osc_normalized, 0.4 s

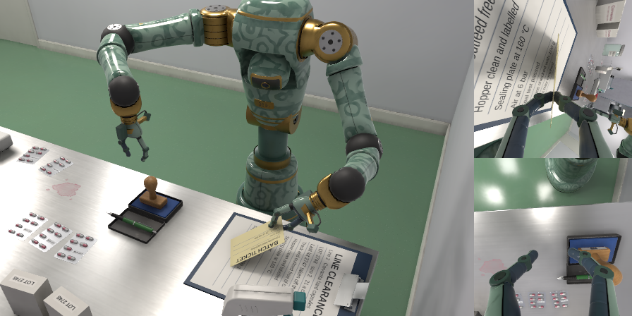R 416 -188 994, 0 0 -100, 0 100 0, 33, tips 0 -22 96, 0 22 96. L 458 195 962, 38 -70 -60, 29 -53 80, 0, tips 0 4 96, 0 -2 95. Camera 1062 429 1576, -73 -38 -57, -46 89 -1

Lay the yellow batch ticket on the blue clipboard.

[0.000, 0.000, 0.000, 0.000, 0.000, 0.000, 0.21, 0.000, 0.000, 0.000, 0.000, 0.000, 0.000, 0.042, 0.071, -0.186, 0.004, 0.007, -0.006, 0.99, 0.000, 0.000, 0.000, 0.000, 0.000, 0.000]
